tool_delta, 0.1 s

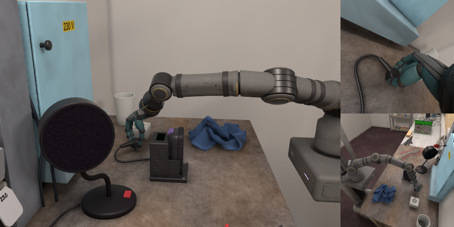R -104 407 964, 1 100 -1, -71 1 70, 27, tips 13 19 105, 18 59 105, 3 59 105. Camera 447, 0 31 95, 100 -1 0

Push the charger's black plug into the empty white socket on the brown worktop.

R500500500500500500484t503528489i500481494m501493497
